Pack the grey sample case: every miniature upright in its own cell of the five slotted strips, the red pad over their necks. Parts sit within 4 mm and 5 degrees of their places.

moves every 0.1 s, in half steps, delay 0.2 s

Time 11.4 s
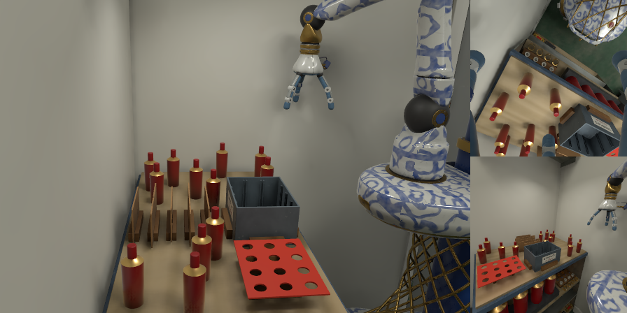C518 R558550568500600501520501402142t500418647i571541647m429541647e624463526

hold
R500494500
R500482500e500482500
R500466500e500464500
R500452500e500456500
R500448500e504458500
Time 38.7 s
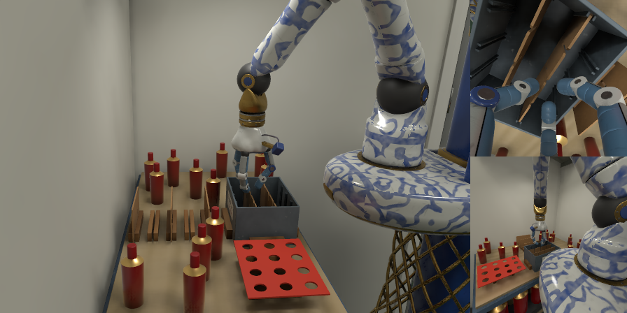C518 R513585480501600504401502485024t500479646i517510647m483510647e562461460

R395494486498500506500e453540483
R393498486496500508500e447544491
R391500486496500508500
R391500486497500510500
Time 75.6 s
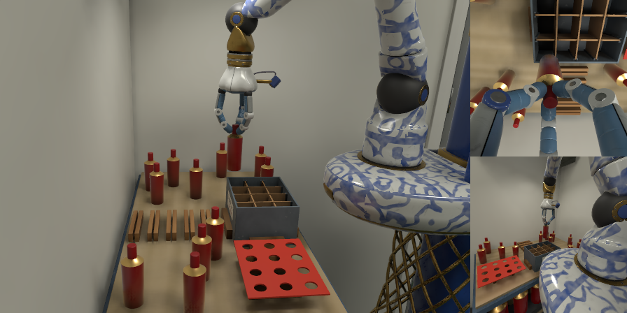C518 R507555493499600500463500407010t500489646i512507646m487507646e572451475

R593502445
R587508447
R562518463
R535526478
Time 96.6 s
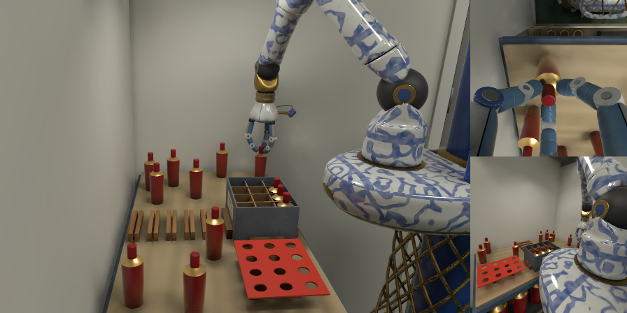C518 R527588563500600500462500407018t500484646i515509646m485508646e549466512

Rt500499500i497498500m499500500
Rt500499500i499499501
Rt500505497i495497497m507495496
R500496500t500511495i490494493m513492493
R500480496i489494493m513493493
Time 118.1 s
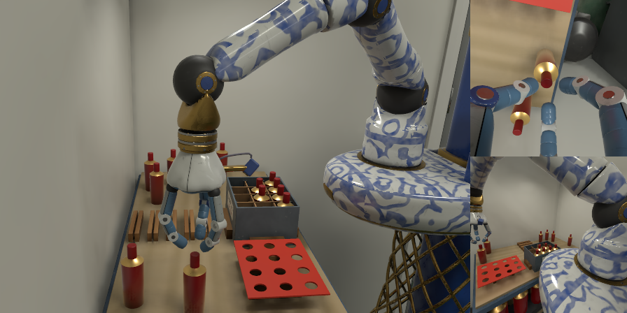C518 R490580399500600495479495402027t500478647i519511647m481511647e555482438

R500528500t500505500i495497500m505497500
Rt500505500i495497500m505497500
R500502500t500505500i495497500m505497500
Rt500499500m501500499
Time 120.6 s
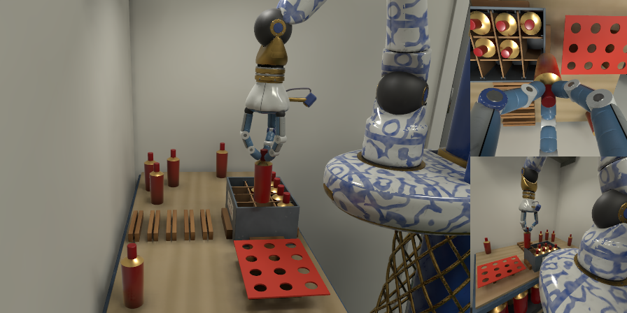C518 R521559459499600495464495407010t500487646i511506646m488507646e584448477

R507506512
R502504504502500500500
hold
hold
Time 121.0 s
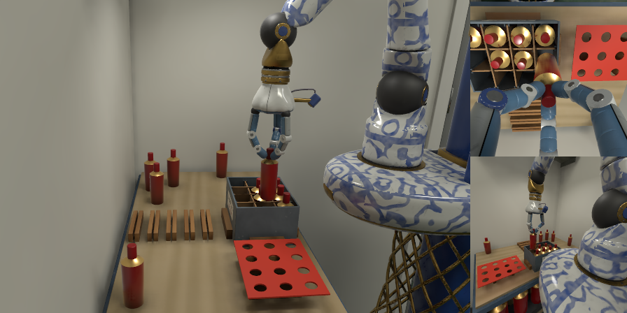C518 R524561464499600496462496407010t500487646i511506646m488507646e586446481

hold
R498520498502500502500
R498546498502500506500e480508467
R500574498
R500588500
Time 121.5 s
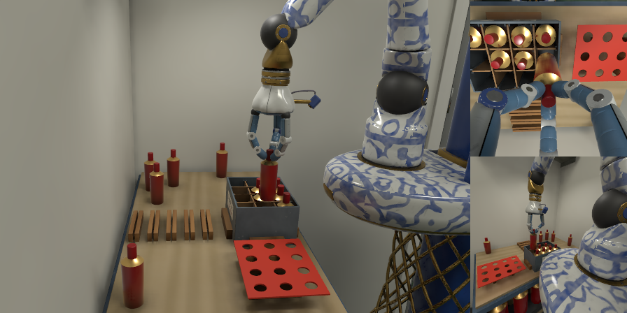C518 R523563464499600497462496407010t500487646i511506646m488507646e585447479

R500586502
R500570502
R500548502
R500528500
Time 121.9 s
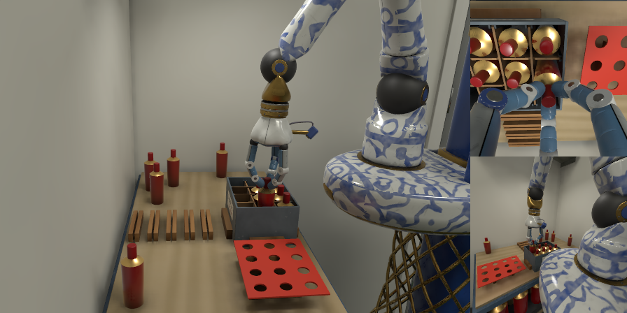C518 R523580464497600498463497407010t500487646i511506646m488507646e574452469

R500512500
hold
hold
Rt500509496i488494494m513492493
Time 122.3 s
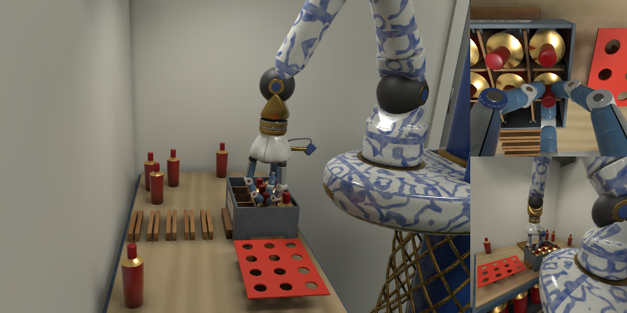C518 R523587464497600497463496407010t500487646i511506646m488507646e568455467

Rt500503499i496498498m504497498
Rt500499500i501500500m499500500
Rt500499500i501501500m499501500
R500498500t500498500i501501500m499501500
Rt500498500i502501500m498501500
R500494500t500494499i506503499m495503499
R500484500t500494500i506503500
R498462506t500496500
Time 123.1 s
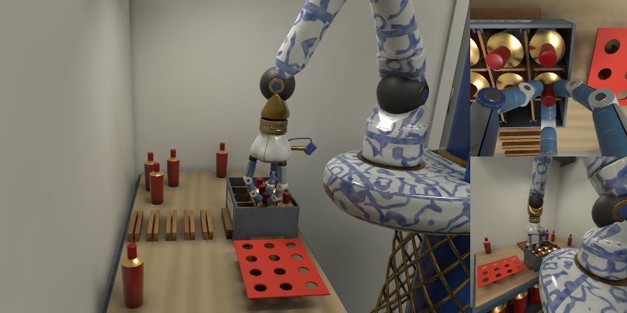C518 R523587464497600497463496407015t500484647i513508647m486508647e568455467

R495446518
R487460551i501501500
R478484583
R471498600e475504523
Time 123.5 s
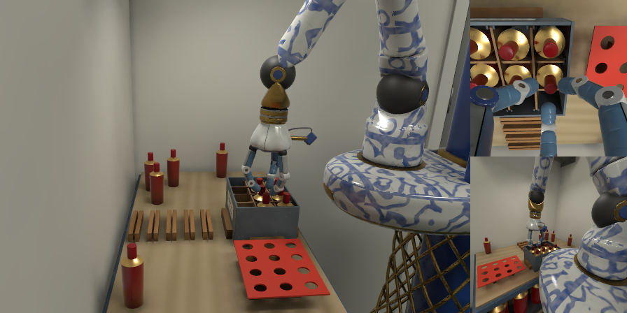C518 R523580466497600497463496407026t500479646i519510647m482510646e574452470

R471500602
R473500602502500500500
R474500604
R472500604504500500500
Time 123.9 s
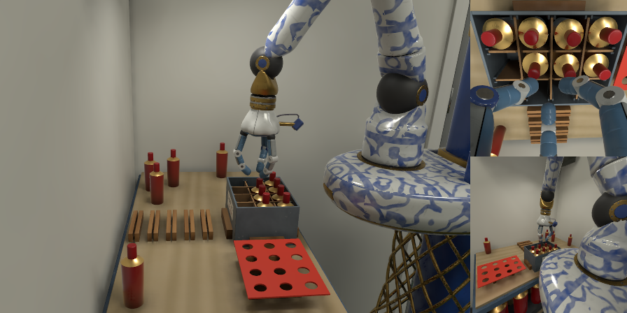C518 R517578485497600497463496407027t500478646i519511647m481511646e570452477

R471500602
R471500602
R473500602
R473500602502502500500e460524532
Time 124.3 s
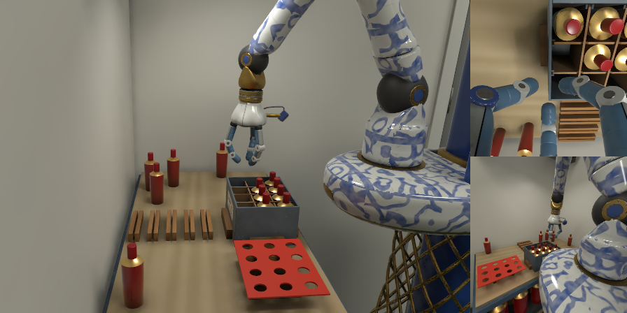C518 R511578507498600498463497407027t500478646i519511647m481511646e561455484

R473498602504502500500e458528532
R471500602e460528538
R473500602
R473500602502500500500
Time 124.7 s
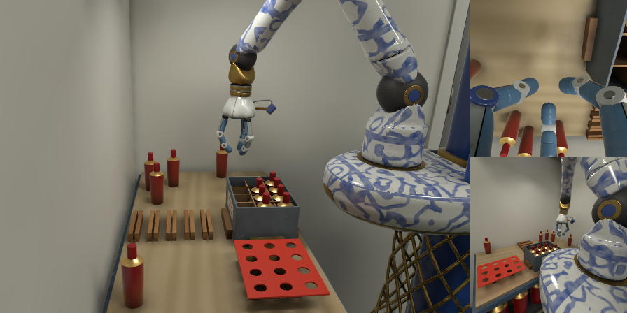C518 R505578529498600499462498407027t500478646i519511647m481511646e552460492

R473498602
R473500598
R475500591502500502500
R482502569e478532533
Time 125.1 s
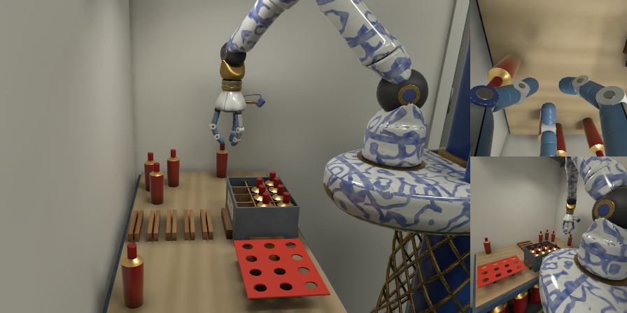C518 R499578551499600500462499407027t500478646i519511647m481511646e544467503

R488502545e485524519
R493504522504500500500e493514510
R497506510502500500500e496506506
hold
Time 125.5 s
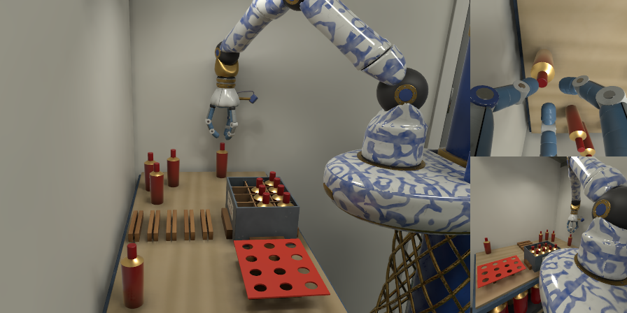C518 R495578566499600500462500407027t500478646i519511647m481511646e540474511

hold
hold
hold
R500526500t500503500i497499500m501499501
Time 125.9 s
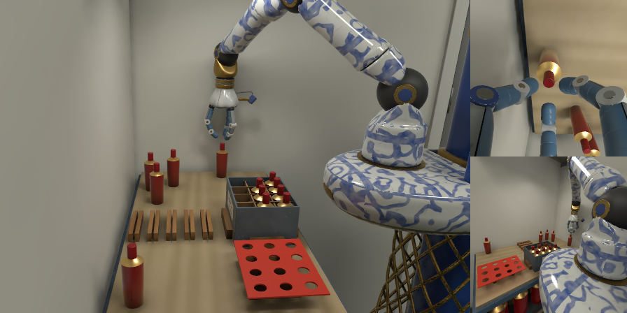C518 R495579568499600501462500407027t500478646i519511647m481511646e539475512

R502550500t500505500i495497500m503498501
R500548500m504498500
R500528498t500505500i495497500m505497500
R502512500t500505500i495497500m505497500
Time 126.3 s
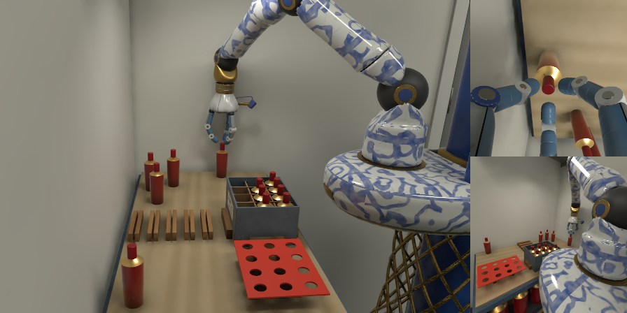C518 R495585568499600501462500407023t500481647i517510647m482510647e538477513

Rt500505500i495497500m505498500
Rt500501500i495497500m505497500
Rt500503498i495497497m505497497
Rt500508495i489494493m511494493
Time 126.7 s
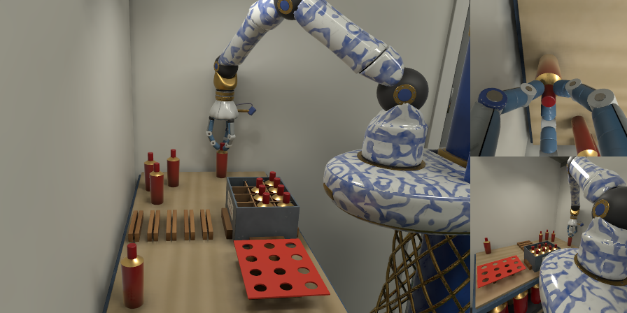C518 R495588568499600501462500407013t500486647i512507647m487508647e537479514

Rt500514493i484491489m517491489
R500496498
R502476494
R505454484t500512494
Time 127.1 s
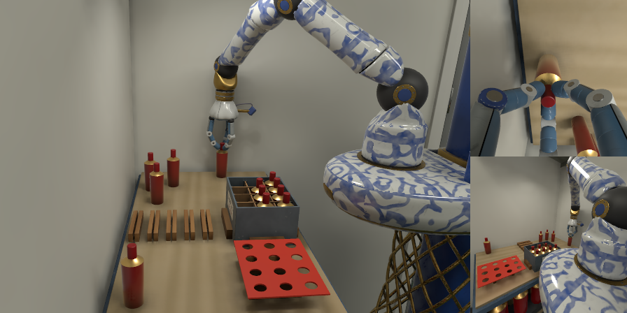C518 R495588567499600501462500407010t500487646i511506646m488507647e537479514

R517444453m516490490
R526442424e539440438
R531442408
R531444406
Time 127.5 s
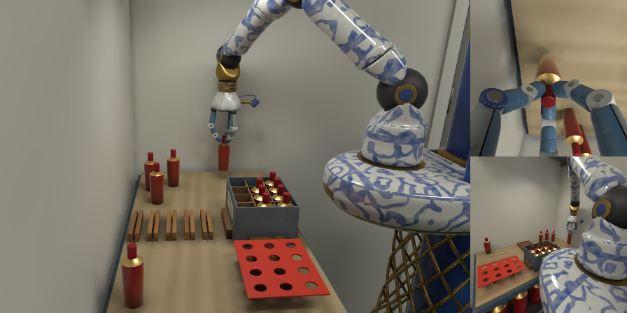C518 R497579561498600501462500407010t500487646i511506646m488507647e541473510

R531446406
R533448404
R535454402
R535462400
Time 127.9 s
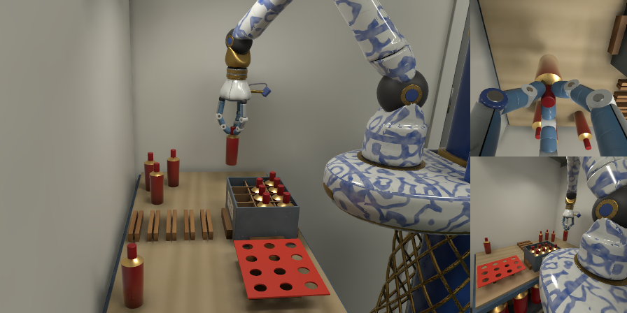C518 R504567541498600502462501407010t500487646i511506646m488507647e553459496

R534474396
R534482394
R534490396
R535496400498500496500
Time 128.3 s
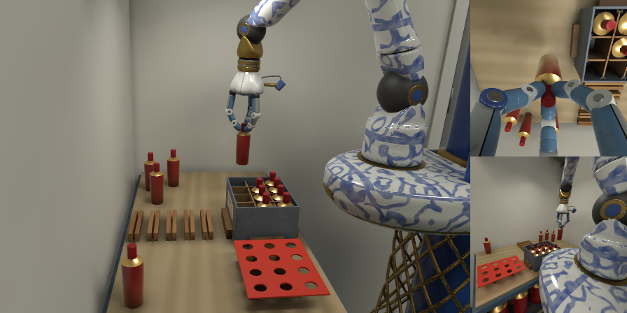C518 R511560519498600502462501407010t500487646i511506646m488507647e569450489

R528502420
R517506447
R508506472
R503506486
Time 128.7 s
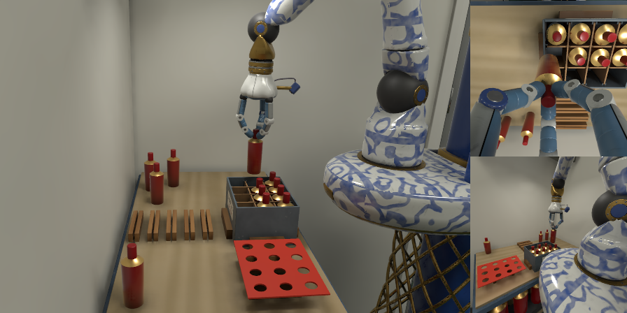C518 R518560501499600501462501407010t500487646i511506646m488507647e581447487

R502504496
hold
hold
hold
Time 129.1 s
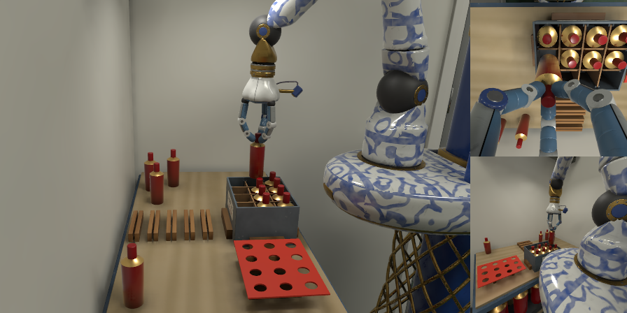C518 R519561498499600501462500407010t500487646i511506646m488507647e581447486

R500520500500500502500
R500546502500500504500e471510480
R500574502
R500588500
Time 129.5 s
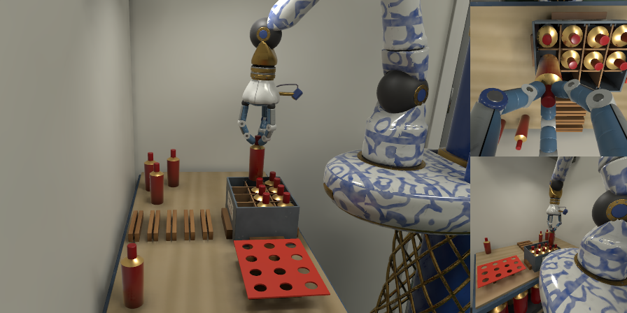C518 R519564498498600501462500407010t500487646i511506646m488507647e580447486

R502584500
R502568502
R502546500
R500528500
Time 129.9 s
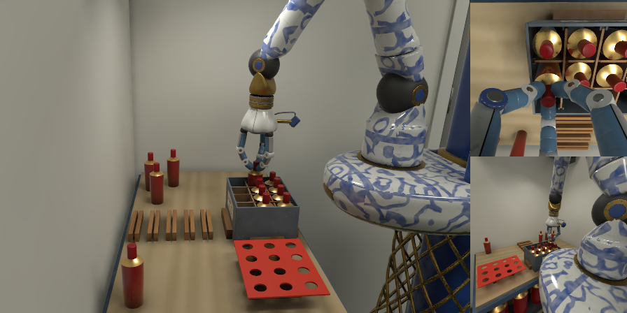C518 R519582498498600501462500407010t500487646i511506646m488507647e567452481

R500514500
hold
hold
hold
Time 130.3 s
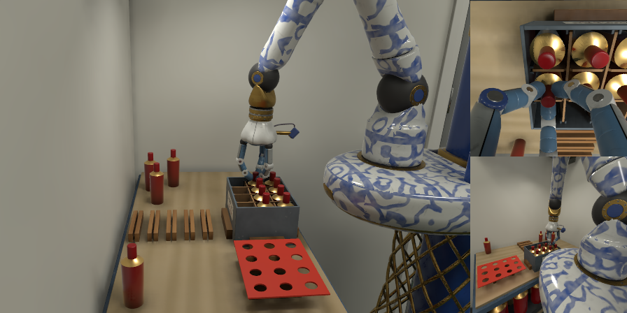C518 R519587498498600501462500407010t500487646i511506646m488507647e560456481

R500498500t500509496i488493493m512492493
Rt500503499i496498498m504497498
R500496500t500499500i501500500m499500500
Ri501501500m499501500
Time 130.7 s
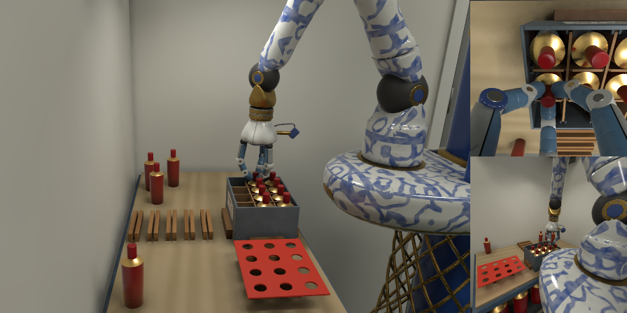C518 R519587498498600501462500407010t500487646i511506646m487506647e560456481

Rt500498500i501501500m499501500
R500498500t500498499i502501499m499501499
R500492500t500494499i506503499m496503499
R498484500t500494500i506504500m495503500
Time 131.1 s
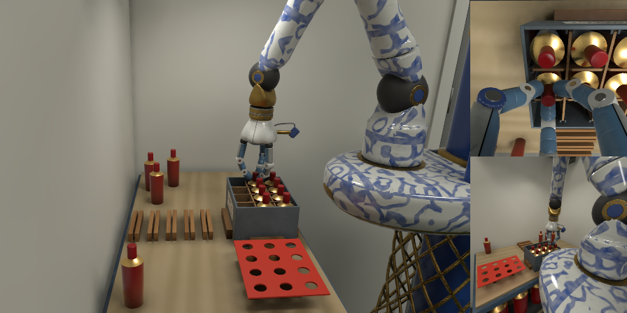C518 R519587498498600501462500407015t500484647i513507647m485508647e561455481

R490464503
R476448505
R443462511m499501500
R407484517i501500500
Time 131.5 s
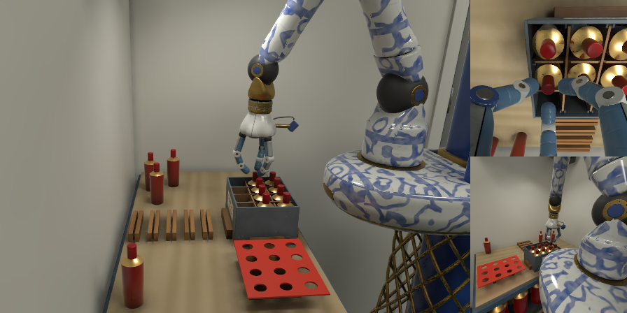C518 R517581499498600501462500407026t500479646i518511646m481510647e564454481

R387498522e427544488
R389500522
R391500522500498500500
R389500522
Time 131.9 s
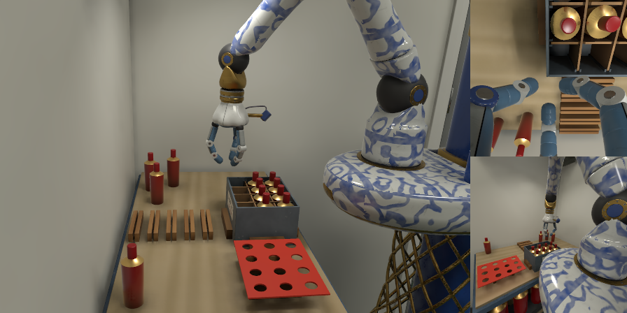C518 R498578502499600501462500407028t500478646i519511646m481511647e556458480

R387502522500500500500
R389502522
R391500522
R397500522498500502500e441578523
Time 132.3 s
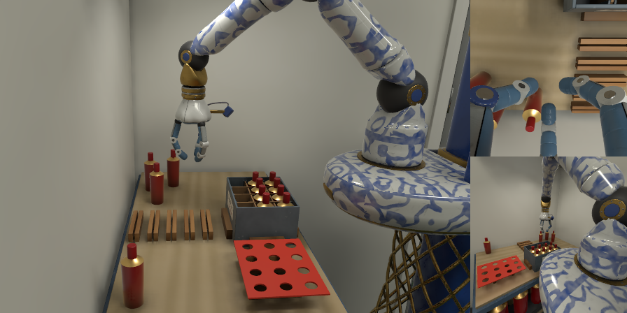C518 R474578506500600501463501407028t500478646i519511646m481511647e541470481

R419502516
R442504509
R468506506
R486508503500500502500
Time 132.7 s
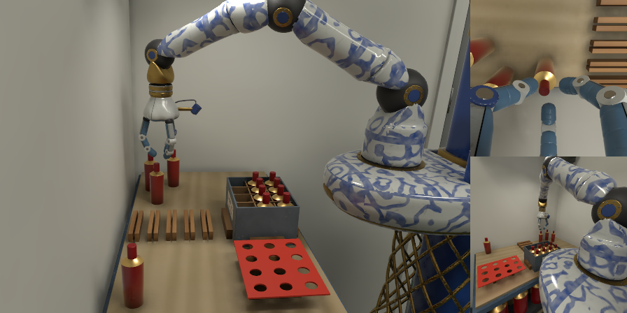C518 R455578510501600500462500407028t500478646i519511646m481511647e528486486

hold
hold
hold
R500528500t500505500i496498500m504498500
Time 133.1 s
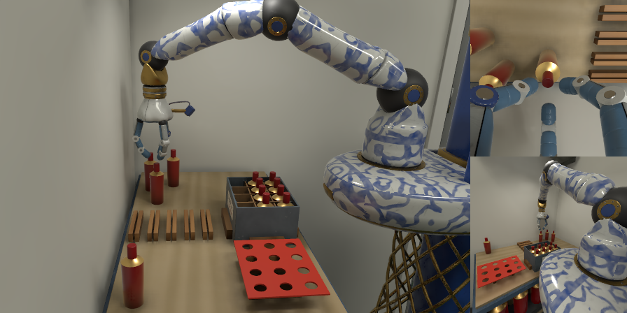C518 R452579511500600500462500407028t500478646i519511646m481511647e526491487

R498552500
R498548502t500505500i496498500m504497500
R500528500t500505500i496498500m505497500
R502512500t500505500i496498500
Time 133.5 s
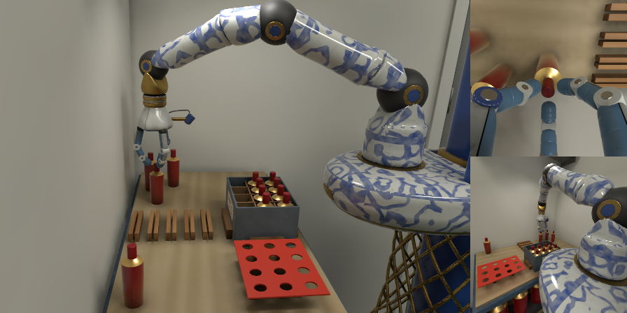C518 R452586511500600500462500407021t500482647i516509647m483510647e525493488

R500504500t500505500i496497500m505497500
Rt500501500i496497500m505497500
Rt500503499i496498498m504498498
Rt500508496i490494494m510495494
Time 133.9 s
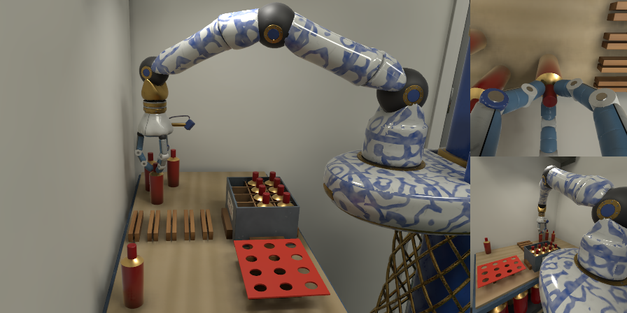C518 R452589511500600500462500407013t500487647i513508647m487507647e524495488

Rt500513493i484492490m515492490
R502496498t500513493i484491490m516491490
R506478496
R514456491
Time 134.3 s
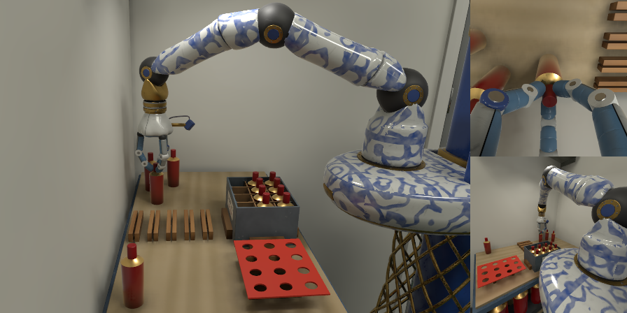C518 R452589511500600500462500407010t500488646i512507646m488506646e524495488

R539444478
R564442462
R577442450
R579444448e568422458
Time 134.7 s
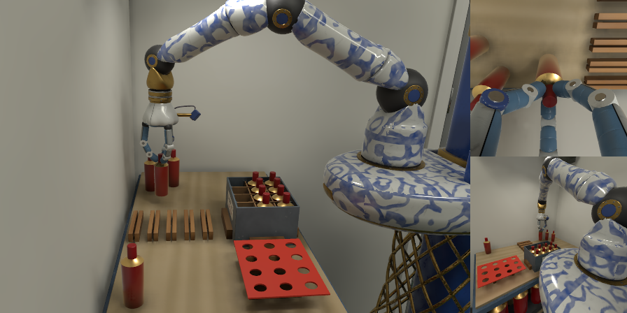C518 R458580507499600500462500407010t500488646i512507646m488506646e528487485

R579446450
R581446448
R583450447
R583456447
